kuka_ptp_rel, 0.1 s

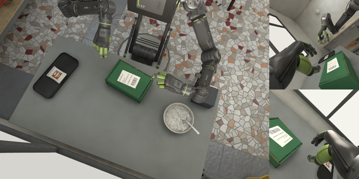R joints 75 42 -53 131 48 -100 62, 459 -125 211, 25 3 -97, 96 13 25, 40, tips 15 19 125, 24 74 126, 6 75 126, -10 40 66, -21 39 60. L joints 54 42 -30 73 -44 83 106, 512 177 203, 4 -76 -65, 8 65 -76, 40, tips 15 -20 124, 23 -74 126, 6 -75 125, -10 -40 66, -21 -39 59. Torso joints 329. Base. Camera 893 154 1134, -30 -7 -95, -34 94 4

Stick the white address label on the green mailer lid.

R: GRIP(40.2)
L: PTP_REL {A1 -0.03, A2 0.07, A3 0.03, A4 0.07, A5 0.05, A6 0.00, A7 0.03}
